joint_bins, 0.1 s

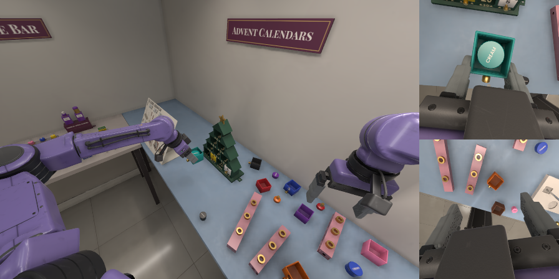R joints 147 44 52 112 -22 -101 83, 431 -180 1207, 0 0 -100, 1 -100 0, 94. L joints 124 71 55 110 -64 -66 19, 546 294 1090, 39 -26 -88, -56 -83 0, 53. Torso joints 841. Base. Camera 129 33 1569, 72 30 -62, 38 -93 0

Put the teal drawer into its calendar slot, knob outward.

128 128 128 128 128 128 128 255 125 122 128 121 129 132 125 137 128 128 128 128
